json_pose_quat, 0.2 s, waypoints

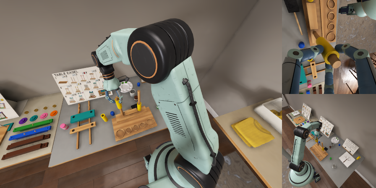R 393 231 1076, -36 -5 -93, -83 47 29, 28, tips 0 -22 146, 20 11 147, -19 11 147. Base. Head -17 53. Camera 40 188 1562, 58 -18 -79, -30 -96 0
{"arm": {"position": [0.393, 0.231, 1.076], "rotation": [0.171, 0.509, -0.840, -0.071], "gripper": 0.028, "thumb": [0.000, -0.022, 0.146], "index": [0.020, 0.011, 0.147], "middle": [-0.019, 0.011, 0.147]}, "base": [0.000, 0.000, 0.000], "head": [-0.300, 0.918]}

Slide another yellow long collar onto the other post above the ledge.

{"arm": {"position": [0.393, 0.230, 1.071], "rotation": [0.244, 0.501, -0.822, -0.115], "gripper": 0.014, "thumb": [0.000, -0.018, 0.145], "index": [0.014, 0.008, 0.144], "middle": [-0.014, 0.008, 0.144]}, "head": [-0.299, 0.918]}
